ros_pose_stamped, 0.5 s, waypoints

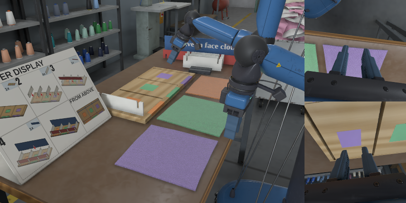R 418 -472 116, 37 -21 -91, 52 85 1, 30. L 401 220 129, 6 -5 -100, 64 77 0, 30. Base. Camera 708 812 527, -13 -89 -44, -99 15 -1
right_pose: {position: {x: 0.4177, y: -0.4724, z: 0.1161}, orientation: {x: 0.264, y: 0.939, z: -0.053, w: 0.211}}
right_gripper: {position: 0.0295}
left_pose: {position: {x: 0.4007, y: 0.2205, z: 0.1290}, orientation: {x: 0.339, y: 0.940, z: -0.014, w: 0.035}}
left_gripper: {position: 0.0304}
base: {forward: 0.0000, left: 0.0000, turn_left: 0.000}

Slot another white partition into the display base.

right_pose: {position: {x: 0.2529, y: -0.5855, z: 0.1168}, orientation: {x: 0.247, y: 0.945, z: -0.049, w: 0.210}}
base: {forward: 0.0001, left: -0.0001, turn_left: 0.000}
